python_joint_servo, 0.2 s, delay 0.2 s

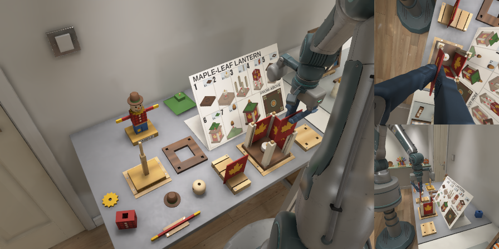R joints 53 25 115 1 39 43, 322 -384 230, 2 0 -100, 99 -11 2, 2. Torso joints 262. Base. Camera 39 240 852, 54 -41 -73, -61 -79 -1
arm.servo_j([0.927, 0.429, 2.013, 0.017, 0.684, 0.744])
arm.gripper.move(0.002)
torso.move(0.262)
base.move(0.000, 0.000, 0.000)

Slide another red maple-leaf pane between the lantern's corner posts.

arm.servo_j([0.925, 0.463, 2.028, 0.019, 0.628, 0.744])
arm.gripper.move(0.000)
